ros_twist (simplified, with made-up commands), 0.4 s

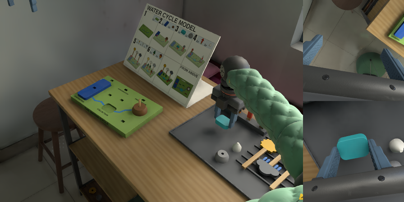R 937 -290 57, 0 0 -100, -38 -93 0, 53. L 875 522 337, 0 0 -100, 0 -100 0, 110. Camera 123 -431 776, 69 36 -63, 47 -88 0

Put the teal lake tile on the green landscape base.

right_twist: {linear: {x: -0.056, y: 0.209, z: 0.066}, angular: {x: 0.01, y: -0.05, z: 0.07}}
right_gripper: {position: 0.044}
left_twist: {linear: {x: 0.002, y: -0.001, z: -0.001}, angular: {x: 0.00, y: 0.00, z: 0.00}}
left_gripper: {position: 0.110}
